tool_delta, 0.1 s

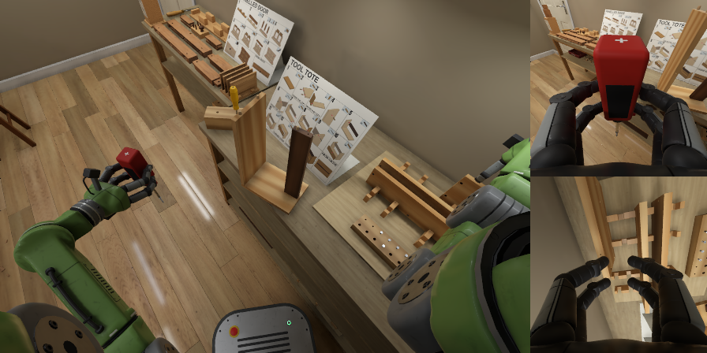R 619 554 357, 4 100 3, -87 5 -49, 25, tips 19 -21 147, 18 21 146, -18 21 147, -18 -21 147. L -330 526 366, 28 35 89, 95 0 -30, 35, tips 19 25 146, 18 -25 145, -18 -25 145, -18 25 146. Base. Camera 1560, 0 83 55, 100 0 0

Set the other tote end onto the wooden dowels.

R527476506501500492499t500500500i500500501m500499501r500500500 L500500500500500500485t500463481i498551467m498550469r498450469 B500500500
